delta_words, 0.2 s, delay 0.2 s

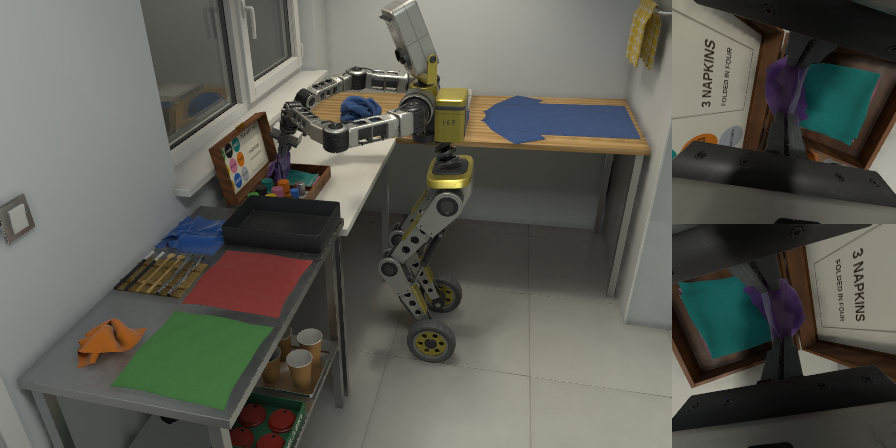R -235 816 2171, -41 91 -7, -89 -38 24, 3. L -256 815 2093, -32 91 26, 89 38 -24, 3. Base. Camera 959, -3 48 88, 100 5 0

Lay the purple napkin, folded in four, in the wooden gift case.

R right 30 down 21 near 9 tipaway 0 open 2 L right 30 down 21 near 8 tipright 1 close 1 B500500500
